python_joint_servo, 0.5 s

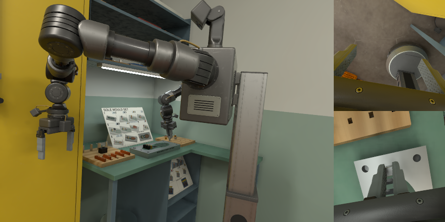R joints 89 63 -120 102 -77 -18 57, 393 -556 86, -9 -33 -94, -96 29 -1, 12. L joints 102 45 -119 100 -69 5 143, 519 362 171, 0 0 -100, 0 -100 0, 110. Torso joints 867. Base. Camera -79 934 409, 32 -94 -9, -94 -33 8
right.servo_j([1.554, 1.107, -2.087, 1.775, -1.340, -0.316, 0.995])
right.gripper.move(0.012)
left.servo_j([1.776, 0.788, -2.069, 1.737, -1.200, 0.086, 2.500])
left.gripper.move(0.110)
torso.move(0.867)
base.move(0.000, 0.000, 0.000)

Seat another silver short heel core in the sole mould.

right.servo_j([1.609, 0.793, -2.191, 1.889, -1.340, -0.221, 1.399])
right.gripper.move(0.000)
left.servo_j([1.779, 0.788, -2.068, 1.737, -1.201, 0.088, 2.500])
torso.move(0.866)
